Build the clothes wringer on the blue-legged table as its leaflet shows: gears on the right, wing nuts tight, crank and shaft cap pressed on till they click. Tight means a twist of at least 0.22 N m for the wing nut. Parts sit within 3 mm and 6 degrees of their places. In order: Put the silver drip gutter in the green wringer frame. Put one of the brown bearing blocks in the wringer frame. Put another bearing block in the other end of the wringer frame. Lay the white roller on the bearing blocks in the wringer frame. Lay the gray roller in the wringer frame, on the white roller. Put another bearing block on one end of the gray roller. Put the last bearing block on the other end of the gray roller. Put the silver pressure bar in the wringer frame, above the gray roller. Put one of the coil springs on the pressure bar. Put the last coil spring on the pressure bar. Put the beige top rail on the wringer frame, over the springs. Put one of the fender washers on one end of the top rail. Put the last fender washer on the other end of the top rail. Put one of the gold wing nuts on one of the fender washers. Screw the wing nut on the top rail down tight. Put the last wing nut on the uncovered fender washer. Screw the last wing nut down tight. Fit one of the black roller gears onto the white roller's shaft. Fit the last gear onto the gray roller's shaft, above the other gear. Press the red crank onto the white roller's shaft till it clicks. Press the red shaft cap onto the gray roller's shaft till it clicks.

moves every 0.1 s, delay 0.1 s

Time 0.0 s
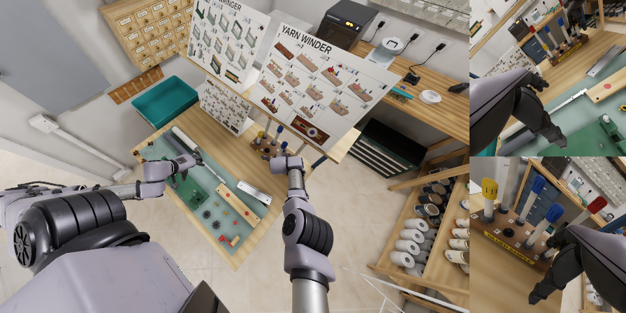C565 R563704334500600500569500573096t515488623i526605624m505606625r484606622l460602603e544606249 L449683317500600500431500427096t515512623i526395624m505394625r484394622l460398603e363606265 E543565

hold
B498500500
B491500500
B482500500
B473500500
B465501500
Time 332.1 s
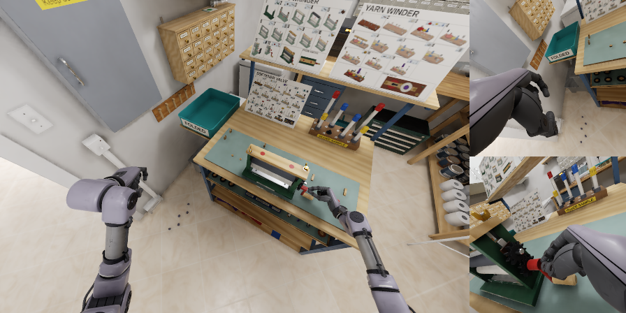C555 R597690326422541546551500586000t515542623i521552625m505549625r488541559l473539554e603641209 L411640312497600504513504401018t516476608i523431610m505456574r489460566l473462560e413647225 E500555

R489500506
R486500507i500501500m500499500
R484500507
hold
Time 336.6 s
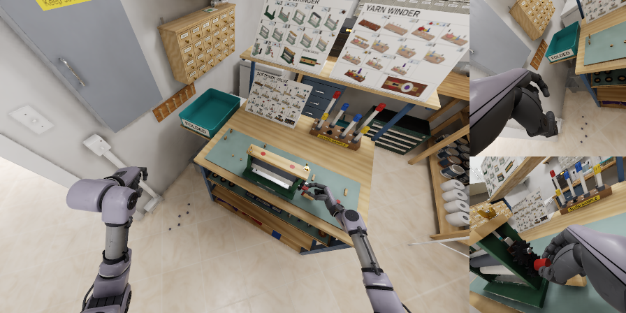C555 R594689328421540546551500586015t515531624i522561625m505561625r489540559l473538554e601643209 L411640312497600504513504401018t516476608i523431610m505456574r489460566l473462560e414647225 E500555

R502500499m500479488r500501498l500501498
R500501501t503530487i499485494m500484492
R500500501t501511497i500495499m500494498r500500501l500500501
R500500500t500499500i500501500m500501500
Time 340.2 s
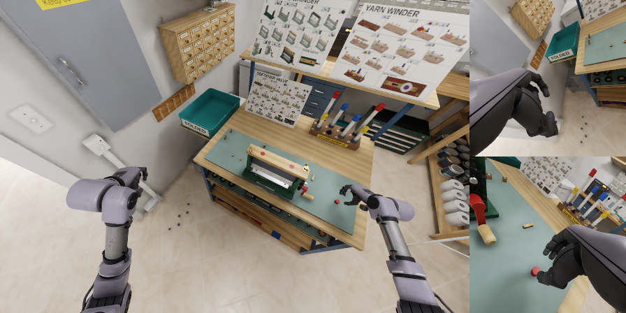C555 R639691317491600502505498600034t515522624i523571625m505571626r489540566l473538559e613632217 L411640312497600504513504401018t516476608i523431610m505456574r489460566l473462560e413647225 E500555

R507502499498497493500
hold
hold
hold
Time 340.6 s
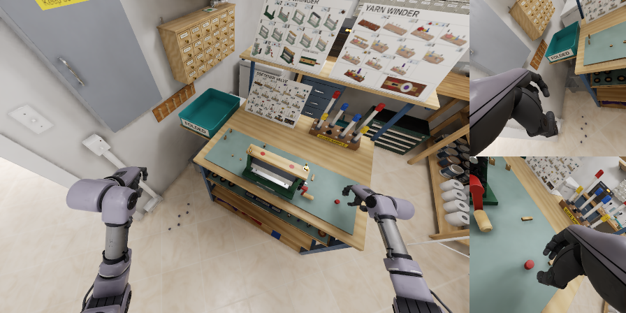C555 R642692316500600500501500600034t515522624i523571625m505571626r489540566l473538559e612633218 L411640312497600504513504401018t516476608i523431610m505456574r489460566l473462560e413647225 E500555

hold
hold
R495510502
R490519503
R487525503
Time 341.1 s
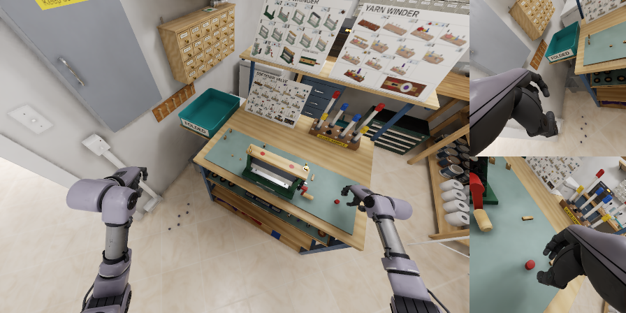C555 R641694317500600500501500600034t515522624i523571625m505571626r489540566l473538559e611633219 L411640312497600504513504401018t516476608i523431610m505456574r489460566l473462560e413647225 E500555

R491524503500500499500
R496523502
R498520501
R500512500
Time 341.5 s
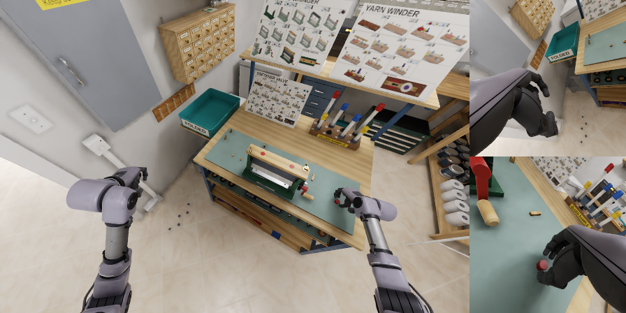C555 R638704318500600500501500600034t515522624i523571625m505571626r489540566l473538559e605637222 L411640312497600504513504401018t516476608i523431610m505456574r489460566l473462560e413647225 E500555

hold
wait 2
Rt500501500i500499500m500498500
Rt500504500i500496500m500495500
Rm500494499
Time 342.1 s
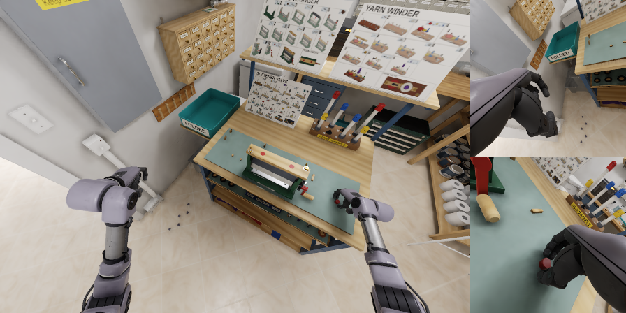C555 R638706318500600500501500600034t515522624i523571625m505571626r489540566l473538559e604637224 L411640312497600504513504401018t516476608i523431610m505456574r489460566l473462560e413647225 E500555

Rt500504500i500496500m500494499
Rt500503500i500496500m500495500
Rt500503500i500496500m500496500
Rt500503500i500496500m500496500
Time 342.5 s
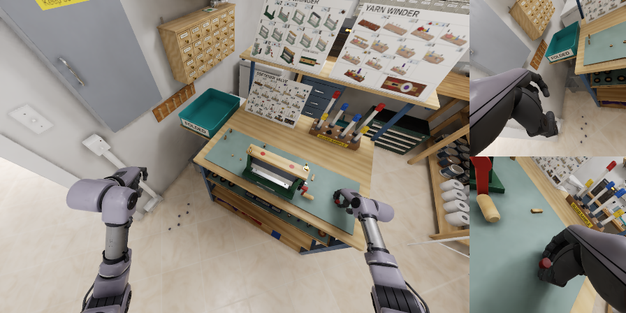C555 R638706318500600500501500600023t515527624i522566625m505564625r489540566l473538559e604637224 L411640312497600504513504401018t516476608i523431610m505456574r489460566l473462560e413647225 E500555

Rt500504500i500496500m500495500
Ri500496500
Rt500499500i500495500m500501500
Rt501515496i499494498m500494497r500500499l500500499
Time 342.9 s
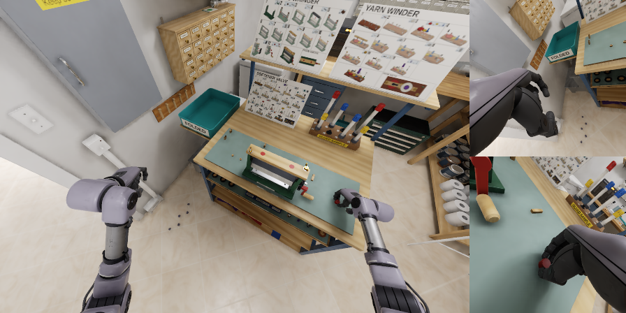C555 R638706318500600500501500600016t515529624i522562625m505559626r489540566l473538559e604637224 L411640312497600504513504401018t516476608i523431610m505456574r489460566l473462560e413647225 E500555

Rt503531488i499487495m500486493r500500497l500500497
R500498500t504534486i499486494m500485493
R500486500t503528488i499486494m500486493r500500497l500500498
R499475500500500501500r500500497l500500498
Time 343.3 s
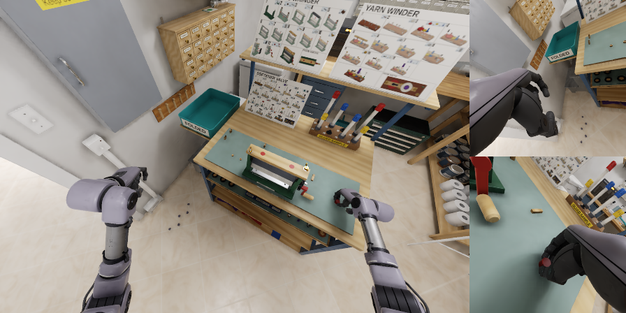C555 R638706318500600500501500600012t516532624i522561625m505559625r489540563l473538557e604637224 L411640312497600504513504401018t516476608i523431610m505456574r489460566l473462560e413647225 E500555

R496472501500503507500t502526489l500500498
R492478501500506513500t503530486i499483493m500484491r500500497l500500498
R490485502501508516500m500484492l500501498
R489491502501509517500t503532485i499482493m500483491r500501497l500501498
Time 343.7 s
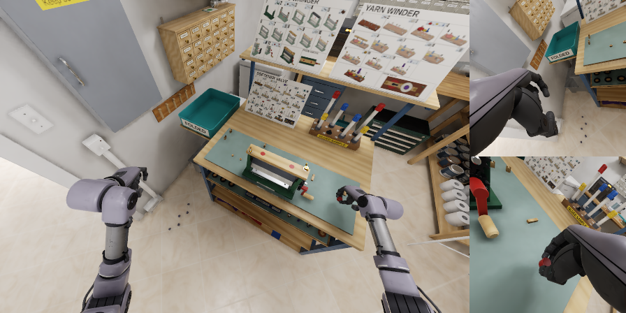C555 R636696318491600500505500600012t516533624i522561625m505559625r489540560l473538554e608635220 L411640312497600504513504401018t516476608i523431610m505456574r489460566l473462560e413647225 E500555

R489494502500509517500l500501498
R489494502500509517500l500501498
R489494502500509517500r500501499
R488495501501509518500
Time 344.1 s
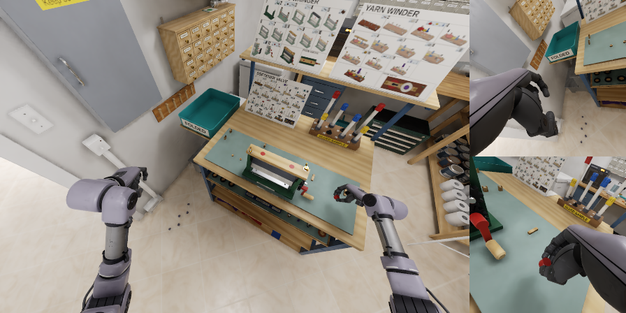C555 R630692319468595503518503598012t515533624i522561625m505559625r488541557l473539552e611633219 L411640312497600504513504401018t516476608i523431610m505456574r489460566l473462560e413647225 E500555

R489495501501509518500
R489495501500509517500
R488495502500509517500
R488495502501509517500
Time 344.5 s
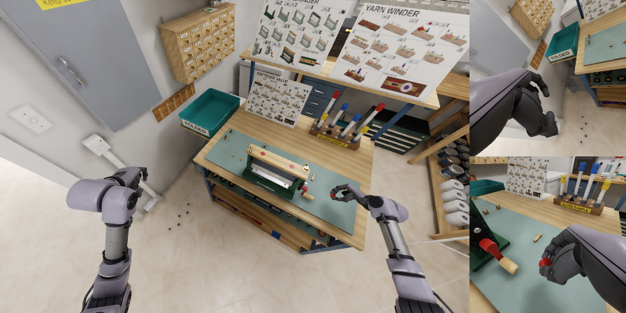C555 R625690320446584510530508595012t515533624i522561625m505559625r488542556l472539551e613632218 L411640312497600504513504401018t516476608i523431610m505456574r489460566l473462560e413647225 E500555

R488495501501509517500
R488495500500509517500
R488496501500509518500
R488495501501509518500
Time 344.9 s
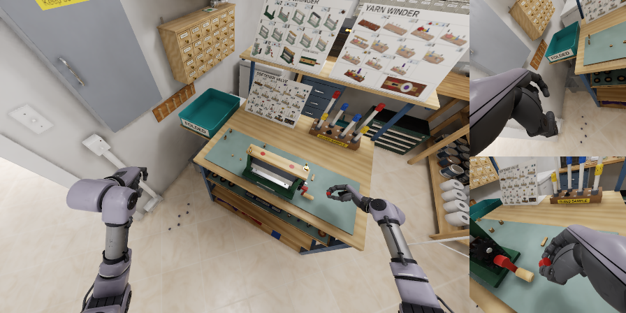C555 R619687321429568518539516591012t515533624i522561625m505559625r488542556l472539551e614632215 L411640312497600504513504401018t516476608i523431610m505456574r489460566l473462560e413647225 E500555

R487496501501509517500
R487496501500509517500
R487496501500509517500
R487496501500509517500
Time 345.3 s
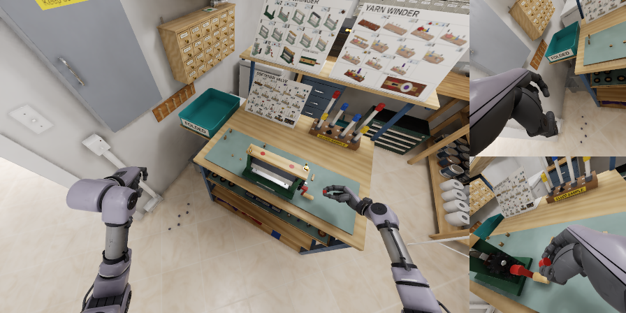C555 R613684322418549529545526585012t515533624i522561625m505559625r488542556l472539551e614633213 L411640312497600504513504401018t516476608i523431610m505456574r489460566l473462560e413647225 E500555

R487496501501509517500
R486496501501509517500
R486496501501509518500
R485496501500509517500
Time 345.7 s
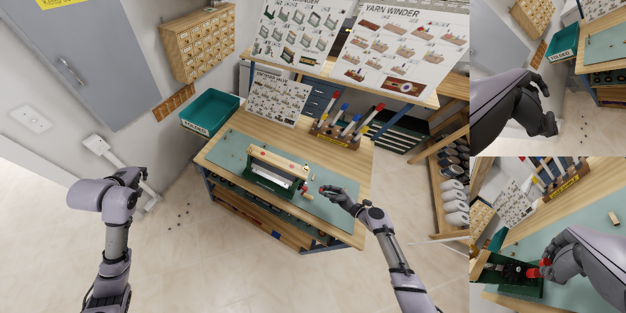C555 R607682323413527541549537579012t515533624i522561625m505559625r488542556l472539551e613634209 L411640312497600504513504401018t516476608i523431610m505456574r489460566l473462560e413647225 E500555

R483496503500509517500
R480496505500508515500
R478497508501505510500
R478499511501503505500
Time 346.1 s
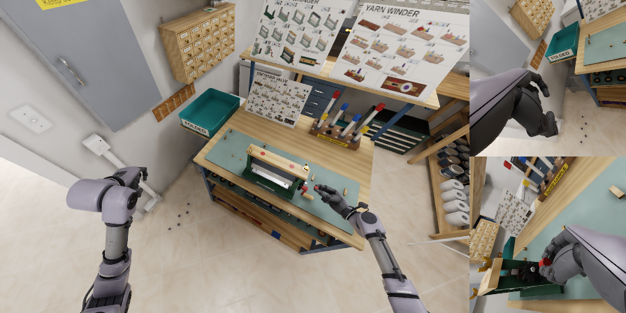C555 R600679324415506552548549573012t515533624i522561625m505559625r488542556l472539551e609637206 L411640312497600504513504401018t516476608i523431610m505456574r489460566l473462560e413647225 E500555

R485499509
hold
hold
hold
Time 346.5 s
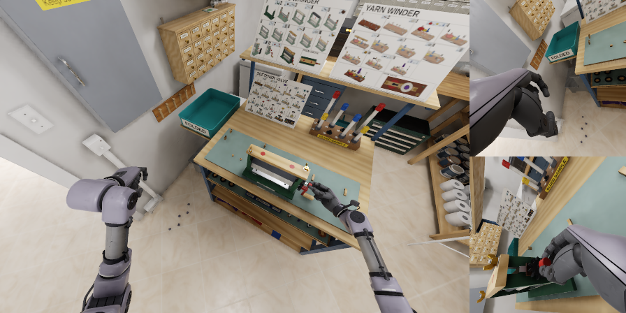C555 R594679327416502554548550572012t515533624i522561625m505559625r488542556l472539551e605641207 L411640312497600504513504401018t516476608i523431610m505456574r489460566l473462560e414647225 E500555

hold
hold
hold
R499501499
hold
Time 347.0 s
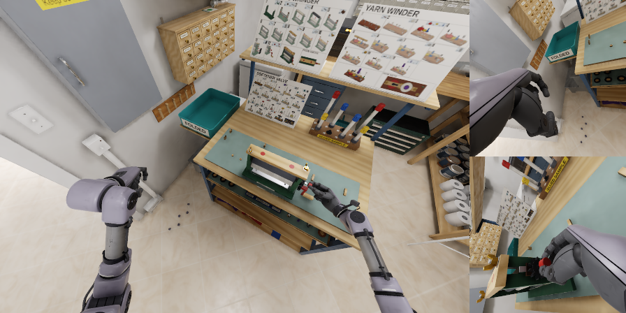C555 R594679327416502554548550572012t515533624i522561625m505559625r488542556l472539551e605641207 L411640312497600504513504401018t516476608i523431610m505456574r489460566l473462560e413647225 E500555

hold
hold
R500500502499499498500
R500500503498499497500
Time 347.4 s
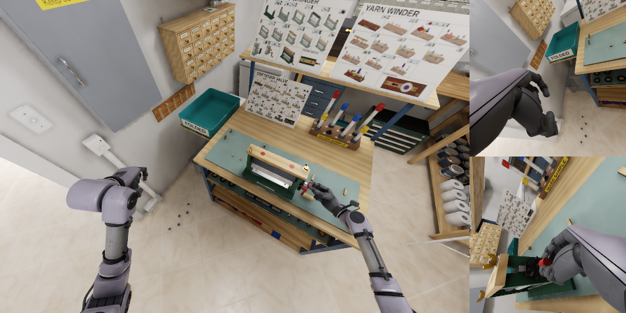C555 R594679327416502554548550572012t515533624i522561625m505559625r488542556l472539551e605641206 L411640312497600504513504401018t516476608i523431610m505456574r489460566l473462560e413647225 E500555

R500500503
hold
R497501501t504531486r500501499l500501500
R494500503
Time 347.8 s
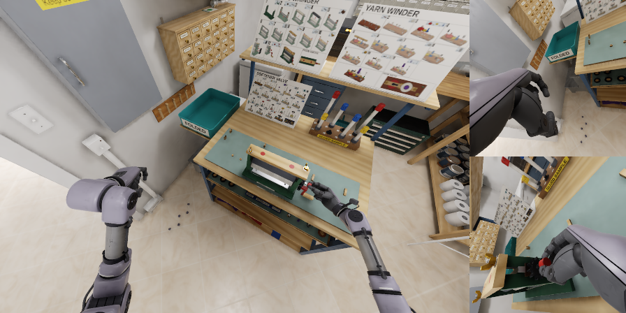C555 R594679328416505553548550572012t515533624i522561625m505559625r488542556l472539551e604641207 L411640312497600504513504401018t516476608i523431610m505456574r489460566l473462560e413647225 E500555

R493500504
R494500504
R495500503t505535483i498480492m500481490
Rt505537481i498479491m500480489
